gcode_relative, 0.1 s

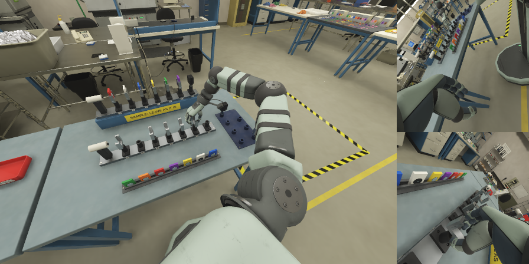R 492 -357 93, 0 1 -100, 23 97 1, 29, tips 13 19 104, 17 61 106, 3 60 105, -11 61 103. L 197 481 159, -8 9 -99, -61 79 12, 30, tips 13 -18 104, 17 -60 105, 3 -60 105, -11 -61 103. Base. Head -41 50. Camera 111 -51 602, 48 -42 -77, -66 -75 0

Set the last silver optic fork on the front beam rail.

T1 G91 G1 X0.0 Y-0.3 Z14.1 A0.0 B0.0 C-0.8 S34.0
T1 M100 (thumb) 0.0 -1.2 0.0
T1 M100 (index) 0.0 1.6 0.0
T1 M100 (middle) 0.0 1.4 -0.2
T1 M100 (ring) 0.0 1.1 0.0
T2 G91 G1 X0.0 Y0.0 Z0.0 A0.0 B0.0 C0.0 S29.5
